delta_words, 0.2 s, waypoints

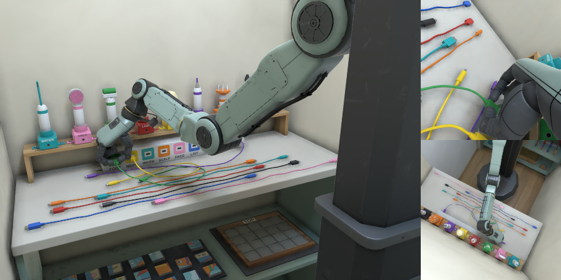R -323 492 1122, -6 97 22, -89 4 -46, 3, tips 24 41 129, 24 71 130, 8 54 75, -14 52 67. Base. Camera 533, -1 35 94, 100 2 0

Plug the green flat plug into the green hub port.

R left 2 away 7 tipaway 1 ccw 2 tipright 1 close 3t502525486i505477485m500500500r500501499
